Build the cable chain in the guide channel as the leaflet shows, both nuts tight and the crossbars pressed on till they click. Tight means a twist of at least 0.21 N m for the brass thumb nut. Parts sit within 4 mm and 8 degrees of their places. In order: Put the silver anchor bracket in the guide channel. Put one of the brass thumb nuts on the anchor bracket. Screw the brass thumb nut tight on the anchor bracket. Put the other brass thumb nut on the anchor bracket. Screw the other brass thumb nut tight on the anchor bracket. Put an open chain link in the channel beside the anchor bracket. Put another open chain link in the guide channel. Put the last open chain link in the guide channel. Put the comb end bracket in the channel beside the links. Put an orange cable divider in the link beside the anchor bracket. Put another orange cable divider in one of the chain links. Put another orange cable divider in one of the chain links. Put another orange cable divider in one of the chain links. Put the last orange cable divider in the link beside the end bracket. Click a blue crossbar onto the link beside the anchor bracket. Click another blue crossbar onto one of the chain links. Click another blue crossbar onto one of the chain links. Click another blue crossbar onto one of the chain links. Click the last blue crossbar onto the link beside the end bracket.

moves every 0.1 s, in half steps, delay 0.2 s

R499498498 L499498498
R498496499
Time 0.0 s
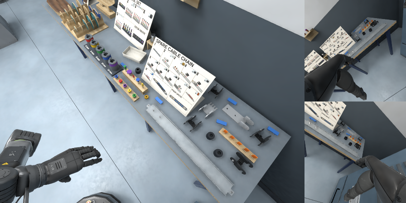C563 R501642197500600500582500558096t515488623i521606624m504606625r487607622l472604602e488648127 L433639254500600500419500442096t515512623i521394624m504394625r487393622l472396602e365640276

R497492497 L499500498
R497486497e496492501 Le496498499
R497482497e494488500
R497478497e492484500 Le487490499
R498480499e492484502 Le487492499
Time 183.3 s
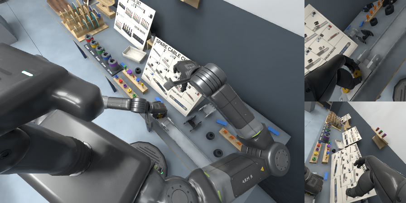C563 R524624338497599517482483597076t515501624i524592626m507592625r490541566l478539560e581621262 L503699328501600500405500469016t520470624i525438626m505439624r491459557l479459551e404665337

L501496496500528500500
L499496496500520500500t492472488
L499496496500514500500
L499496496500512500500t490472489r500499500
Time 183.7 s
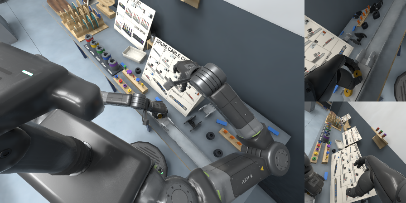C563 R524624338497599517482483597076t515501624i524592626m507592625r490541566l478539560e581621262 L503699328500600500401500486016t522469624i525438626m505439624r490458556l478458551e403662341

L499496496500512500500
L499498496500510500500
L498498501500514500500t491472488i496516494
L498498501500522500500
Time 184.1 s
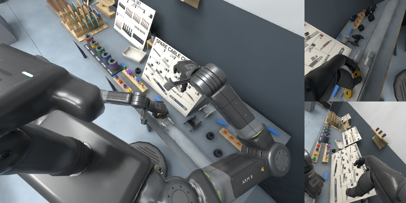C563 R524624338497598517482483597076t515501624i524592626m507592625r490541566l478539560e581621262 L504699327500600500400500492016t520470624i525439626m506438624r490457556l478458551e403661342

L499498502500522500500
L497498503500514500500t490472488
hold
hold
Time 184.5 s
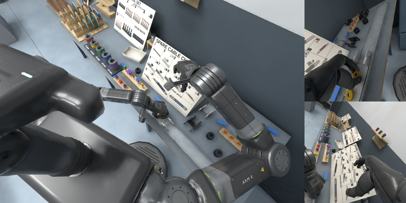C563 R524624338497598517482483597076t515501624i524592626m507592625r490541566l478539560e581621262 L504699327500600499400500505016t520470624i523439626m506438624r490457556l478458551e403658345

Lt493477491i499513495m500509496
Lt496491498i500505499m500503499
Lt500501500i500499500m500499500
Lm500499500
Lt499502500i499498500m500498500
L498498501t498502500i499498500m500498500
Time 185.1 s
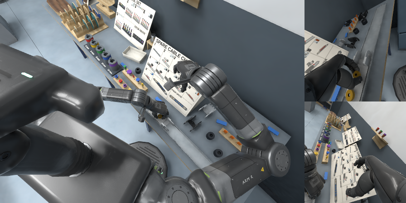C563 R524624338497598517482483597076t515501624i524592626m507592625r490541566l478539560e581621262 L504699327500600500400500506019t521471624i524437626m506436625r490457556l478458551e403658345

Lt498505500i499495500m500495500r500500501l500500501
Lt496510499i499488498m500490500r500503503l500501503
Lt496509500i500490499r500503504l501503504
Lt496504500i501495499m501496500r500502506l500501504
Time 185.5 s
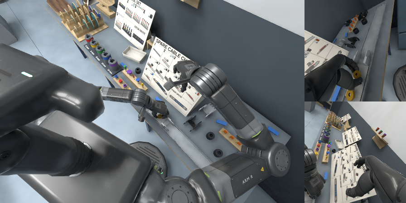C563 R524624338497598517482483597076t515501624i524592626m507592625r490541566l478539560e581621262 L504699327500600500400500506028t520475624i523433626m506432625r490457557l478458551e403658346

Lr500500505l500501502
Lr500500504l500500502
L498498499500498500500
L498498499500484500500r500500502l501500502
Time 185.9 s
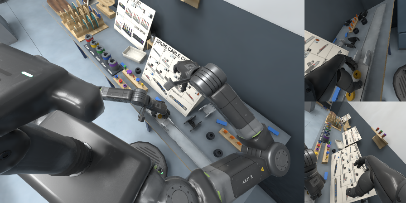C563 R524624338497598517482483597076t515501624i524592626m507592625r490541566l478539560e581621262 L504699327500600500400500506041t515481624i524426625m507426625r490460563l478461556e403658346

L498498499500466500500
L499498498500454500500l500500502
L499498498502450499500l500500502
L499498498502450499500
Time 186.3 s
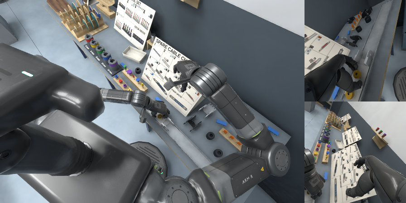C563 R524624338497599517482483597076t515501624i524592626m507592625r490541566l478539560e581621262 L503699327500600499400500494040t515481624i524426625m507426625r490460565l479461557e403660343

L499498498500450500500
L498498499500450500500e521528463
L498498499500450500500
L498498499500448500500
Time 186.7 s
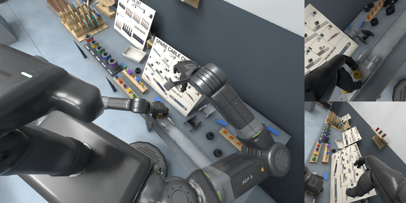C563 R524624338497598517482483597076t515501624i524592626m507592625r490541566l478539560e581621262 L504699327500600499411500455040t515481624i524426625m507426625r490460566l478461559e407669333

L499498498502450499500
L499498498502454501500
L498500499501460502500
L498500501500474500500
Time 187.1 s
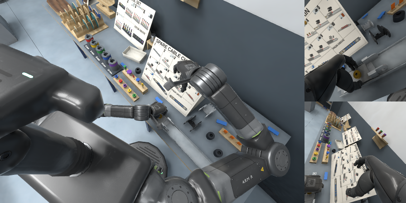C563 R524624338497598517482483597076t515501624i524592626m507592625r490541566l478539560e581621262 L504699327501600500433500426040t515481624i524426625m507426625r490460566l478461559e413674324

hold
hold
hold
Lt500495500i500504500m500504500
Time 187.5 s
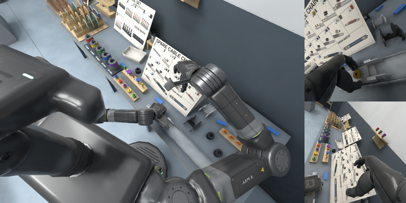C563 R524624338497598517482483597076t515501624i524592626m507592625r490541566l478539560e581621262 L504699327501600500446500416040t515481624i524426625m507426625r490460566l478461559e415675321

hold
Lt500495500i500504500m500504500
Lt500496500i500504500m500504500
Lt500496500m500504500
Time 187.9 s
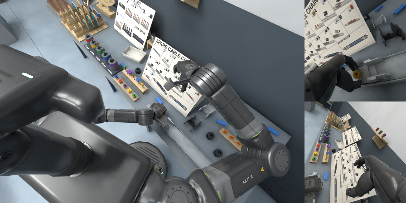C563 R524624338497598517482483597076t515501624i524592626m507592625r490541566l478539560e581621262 L504699327501600500445500416033t515477624i524429625m507430625r490460566l478461559e415675321

Lt500496500i500504500m500504500
Lt500496500i500504500m500504500
Lt500501500m500504500
Li500504501m500499501
